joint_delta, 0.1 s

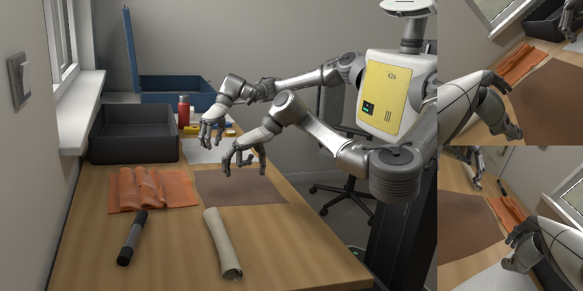R joints 45 53 -44 115 51 -67 30, 657 -182 83, 3 2 -100, 84 54 4, 31, tips 15 27 134, 26 75 135, 7 74 135, -11 43 71. L joints 58 44 -63 122 36 -89 77, 620 86 98, 0 1 -100, -100 9 0, 85, tips 10 0 134, 25 -100 135, 6 -102 135, -10 -44 71. Torso joints 642. Base. Camera 953 1004 551, -24 -90 -36, -97 24 5

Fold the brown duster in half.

R502483494517461456571503t500499500i500501500m500501500r500500500 L489500497498492504504491t501495500i500505500m500506500r500500500 B500500500
